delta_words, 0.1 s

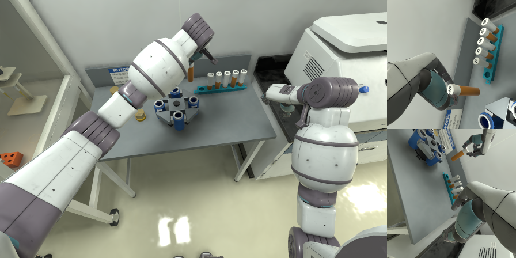R 328 534 469, 31 90 29, -68 0 73, 40, tips 22 17 153, 22 99 154, 9 54 93. L -12 490 708, -43 87 25, -48 2 -88, 16, tips 21 -33 153, 23 -81 155, 9 -56 78. Base. Camera 1499, 0 83 56, 100 0 0

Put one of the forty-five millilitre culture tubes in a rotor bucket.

R up 1 tipaway 0 open 1t500499499i500500500m500500500 L left 48 near 45 tipnear 1 close 15t501484496i502515496m500500500 B500500500
